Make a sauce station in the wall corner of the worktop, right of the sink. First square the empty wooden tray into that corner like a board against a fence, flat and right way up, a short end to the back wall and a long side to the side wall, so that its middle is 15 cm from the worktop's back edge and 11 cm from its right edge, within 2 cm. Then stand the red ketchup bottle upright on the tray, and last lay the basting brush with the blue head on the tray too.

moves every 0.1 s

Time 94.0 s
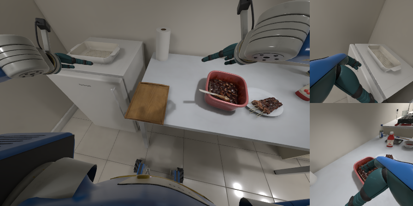C553 R557555340464568564593520531096t515488623i521606624m504606625e622519259 L421563347540558571592477468096t515512623i521394624m504394625e366530248 E510552

R501499499 L500498499
R500497499 L500497499
R500493499e500494500 L501492499e500493501
R500486499e500487500 L501486499e500486501
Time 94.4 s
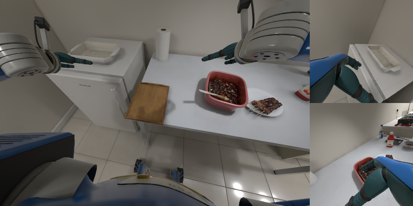C553 R557554340464568564593520531096t515488623i521606624m504606625e622520259 L421562347540559571592477468096t515512623i521394624m504394625e366531248 E510552

R501480498e500482500 L501480498e500481501
R501475498e500479500 L500475498e500479501
R501471498e500476500 L500471498e500477501
R501472499e500476500 L500472499e500476501
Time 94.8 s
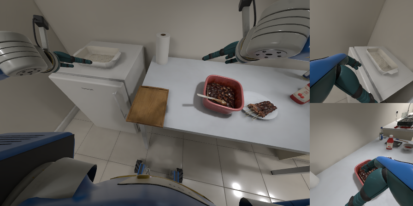C553 R557553340464568564593520531096t515488623i521606624m504606625e622520259 L420561347540559571592477468096t515512623i521394624m504394625e365532248 E510552

R501474499e500476500 L501473499e500476501
R500476499e500476500 L501475499e500476501
R500476499e500477500 L501476499e500476501
R500476499e500478500 L500477499e500477501
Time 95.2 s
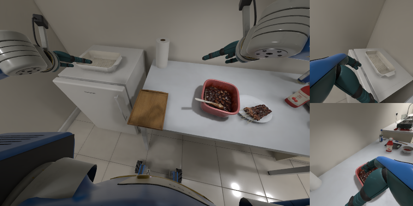C553 R557553340464568564593521531096t515488623i521606624m504606625e622519259 L421561347540559571592477468096t515512623i521394624m504394625e365531248 E510552

R501476499e500478500 L500476499e500477501
R501477499e500478500 L501476499e500477501
R501477499e500478500 L501477499e500477501
R500477498e500478500 L501477499e500478501
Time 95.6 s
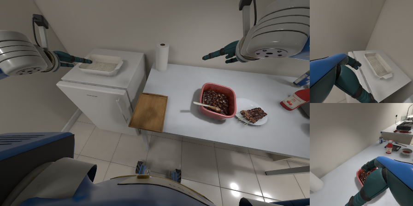C553 R557553340464568564593520531096t515488623i521606624m504606625e622520259 L421561347540559571592477468096t515512623i521394624m504394625e366532248 E510552

R500478498e500479501 L500478498e500478500
R501477499e500479501 L500476498e500477500
R501476499e500478500 L501476498e500476500
R501478499e500479500 L501478499e500478501
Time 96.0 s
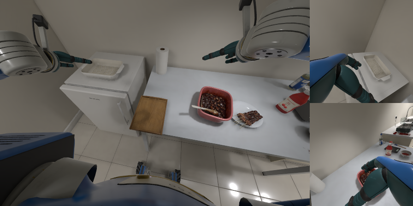C553 R557553340464568564593520531096t515488623i521606624m504606625e622520259 L421561347540559571592477468096t515512623i521394624m504394625e366531247 E510552

R500484498e500481501 L501483499e500479501
R500491499e500488501 L500490499e500485501
hold
hold
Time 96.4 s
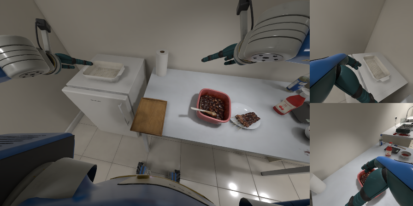C553 R557555340464568564593520531096t515488623i521606624m504606625e622519260 L420563347540559571592477468096t515512623i521394624m504394625e366530248 E510552

hold
L501497499
R501498498
hold
B498506499
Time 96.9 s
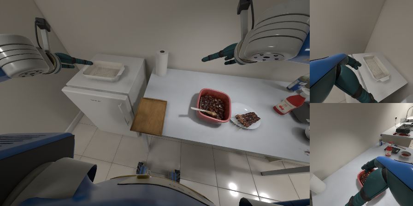C553 R557555340464568564593521531096t515488623i521606624m504606625e622519259 L421563347540559571592477468096t515512623i521394624m504394625e366530248 E510552

B494518497
B489530495
B485540493
B482549492
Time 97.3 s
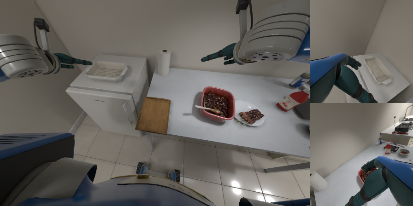C553 R556555340463567564593521531096t515488623i521606624m504606625e618519260 L419562347539559571592477468096t515512623i521394624m504394625e361530247 E510552

B480556491
B480558490
B480558490
B480556490
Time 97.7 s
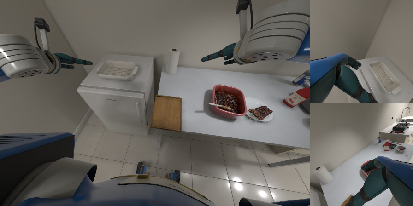C553 R557554340464568564593520531096t515488623i521606624m504606625e622519260 L420563347540558571592476468096t515512623i521394624m504394625e366530247 E510552

B482550491
B485542493
R505499498 L505497498 B488532495
B492521496
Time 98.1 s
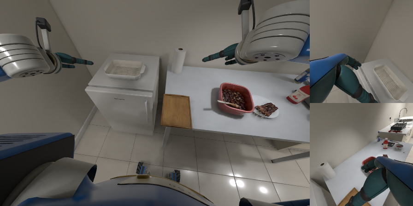C553 R558554340464568564593520531096t515488623i521606624m504606625e626519259 L422563347540558571592476468096t515512623i521394624m504394625e370530248 E511552

B497509498
hold
hold
hold
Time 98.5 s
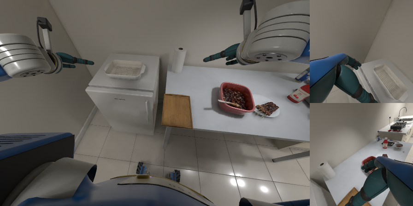C553 R558555339464568564593521531096t515488623i521606624m504606625e623519258 L422562347540559571592477468096t515512623i521394624m504394625e366530248 E510552

hold
hold
hold
hold
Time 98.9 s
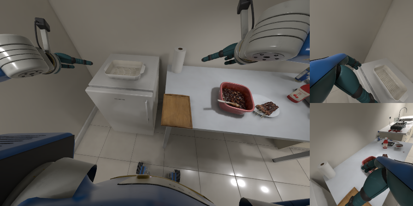C553 R557554340464568564593520531096t515488623i521606624m504606625e622519260 L420563347540558571592477468096t515512623i521394624m504394625e365530248 E510552

hold
hold
hold
hold
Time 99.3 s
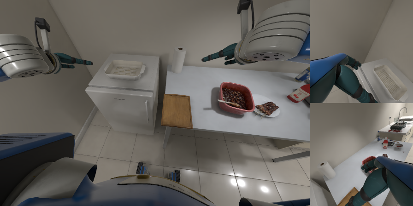C553 R557555340464568564593520531096t515488623i521606624m504606625e622519259 L421563347540559571592477468096t515512623i521394624m504394625e366530247 E510552

R500500498499500501500
R497506498497499502500
R493514497494497505500
R489523495491496508500
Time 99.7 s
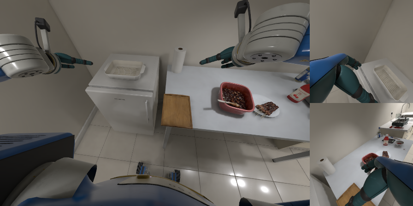C553 R555559339459569559591527532096t515488623i521606624m504606625e622520260 L421563347540559571592477468096t515512623i521394624m504394625e366530248 E510552

R485530492487495511500
R481536489484495514500
R476540486481494518500
R470542482479494523500
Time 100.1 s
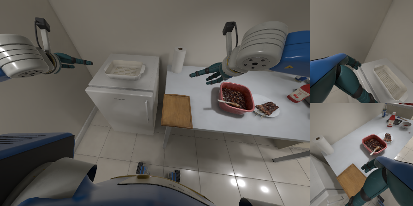C553 R545574334440570539580553529096t515488623i521606624m504606625e623526262 L421563347540559571592477468096t515512623i521394624m504394625e366530248 E510552

R466540479477495527500
R462536477476498531500
R460530477475501535500
R458523479474504539500
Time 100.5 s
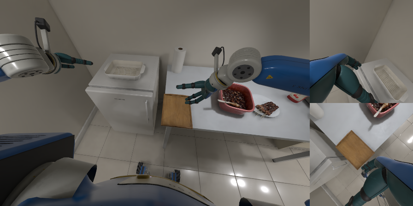C553 R530587325415549519552585510096t515488623i521606624m504606625e624538264 L421563347540559571592477468096t515512623i521394624m504394625e366530247 E510552

R458512485474510542500
R460503493473516545500
R464494502470522546500
R471488512466526547500
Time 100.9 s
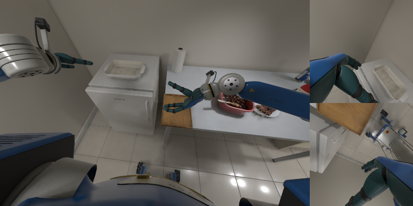C553 R512587324406494534481592464096t515488623i521606624m504606625e624556264 L421563347540559571592477468096t515512623i521394624m504394625e366530247 E510552

R479483520462529547500
R489481526457530547500
R501483529452530547500
R513489532448529549500
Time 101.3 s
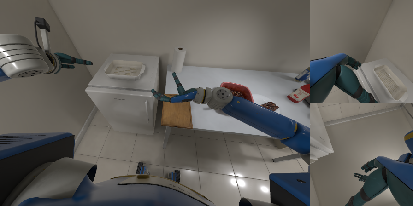C553 R510580337442478579419526448096t515488623i521606624m504606625e620579259 L421563347540559571592477468096t515512623i521394624m504394625e366530247 E510552

R525499532447527550500
R536512530447526551500
R544524525448525551500
R549536518449524552500
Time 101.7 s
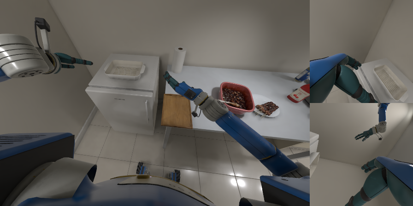C553 R526588350478519596421439494096t515488623i521606624m504606625e611603246 L421563347540559571592477468096t515512623i521394624m504394625e366530247 E510552

R551546509451522551500
R550554500454521550500
R546557491458521547500
R541559483461521545500
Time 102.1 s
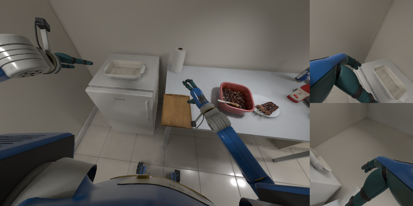C553 R545613348475561575482421559096t515488623i521606624m504606625e597618227 L421563347540559571592477468096t515512623i521394624m504394625e366530248 E510552

R536556477466519541500
R530552473470518538500
R525547470473517534500
R520540470476515530500
